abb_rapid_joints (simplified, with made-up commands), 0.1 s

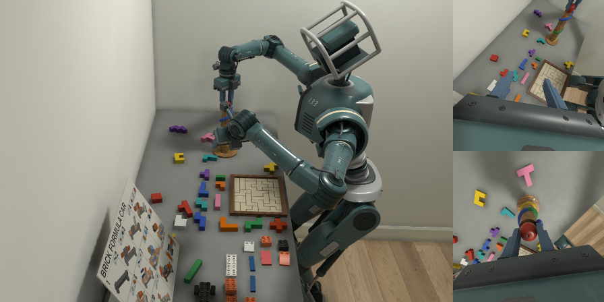R joints 108 55 -94 110 -77 97 98, 417 -239 226, 0 0 -100, -68 -73 0, 33. L joints 83 77 -59 113 -59 74 -31, 419 234 306, 24 -66 -71, -94 -34 0, 62. Torso joints 342. Base. Camera 424 1712 1135, -1 -87 -50, -100 -1 3
T_ROB_R: MoveAbsJ [107.8,55.4,-93.6,110.4,-76.5,97.0,98.5], v10, fine, tool0;
T_ROB_R: g_MoveTo 33.1;
T_ROB_L: MoveAbsJ [82.7,76.6,-58.9,113.4,-58.6,73.8,-31.0], v10, fine, tool0;
T_ROB_L: g_MoveTo 61.5;
Set_torso [341.6];
Set_base [0.0,0.0,0.0];

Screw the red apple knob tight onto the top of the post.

T_ROB_R: MoveAbsJ [107.8,55.4,-93.6,110.4,-76.5,97.0,98.4], v10, fine, tool0;
T_ROB_R: g_MoveTo 43.1;
